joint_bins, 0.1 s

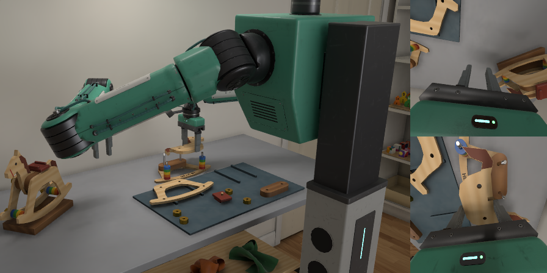R joints 62 21 -80 84 -116 86 -28, 599 -60 107, -1 0 -100, 100 -1 -1, 67. L joints 47 53 -53 103 67 -95 40, 561 334 176, 0 -1 -100, 0 100 -1, 34. Torso joints 721. Base. Camera -684 951 673, 73 -61 -31, -64 -77 2

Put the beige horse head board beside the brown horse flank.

130 120 128 114 129 126 122 135 128 128 128 128 128 128 128 79 128 128 128 128
